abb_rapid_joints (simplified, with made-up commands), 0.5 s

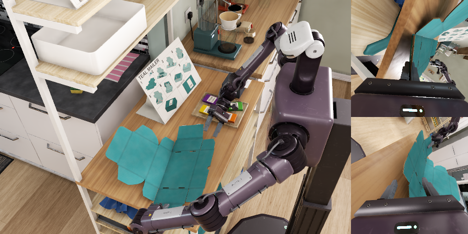R joints 76 78 -125 109 -5 27 -20, 392 -190 93, 24 81 -53, 55 34 77, 67. L joints 62 43 -99 47 -55 64 111, 492 235 43, -11 -87 -49, 29 -50 82, 2. Torso joints 875. Base. Camera 176 1000 1374, 22 -68 -70, -96 -27 -5
T_ROB_R: MoveAbsJ [75.6,77.9,-124.9,109.2,-4.6,27.0,-19.8], v10, fine, tool0;
T_ROB_R: g_MoveTo 67.5;
T_ROB_L: MoveAbsJ [61.8,42.5,-98.9,47.3,-55.2,63.7,110.7], v10, fine, tool0;
T_ROB_L: g_MoveTo 2.4;
Set_torso [874.5];
Set_base [0.0,0.0,0.0];

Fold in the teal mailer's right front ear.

T_ROB_R: MoveAbsJ [67.3,75.5,-122.4,113.0,3.2,20.0,-31.8], v100, fine, tool0;
T_ROB_R: g_MoveTo 59.5;
T_ROB_L: MoveAbsJ [64.3,39.1,-103.8,42.7,-57.1,68.6,112.6], v40, fine, tool0;
T_ROB_L: g_MoveTo 0.5;
Set_torso [873.6];
Set_base [0.0,-0.1,0.0];
